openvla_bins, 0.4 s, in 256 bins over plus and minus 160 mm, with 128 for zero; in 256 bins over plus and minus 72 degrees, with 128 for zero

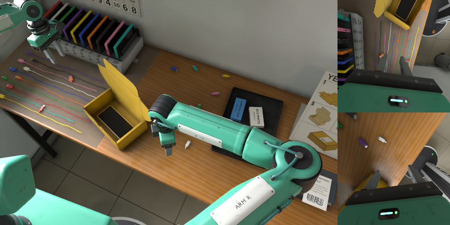R -7 101 999, 3 51 86, 17 84 -51, 80. L -423 -212 1082, 15 61 78, -47 73 -49, 35. Base. Camera 1044, -4 -51 -86

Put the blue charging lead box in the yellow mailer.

201 80 157 126 111 99 180 128 128 128 128 128 128 82 128 128 128
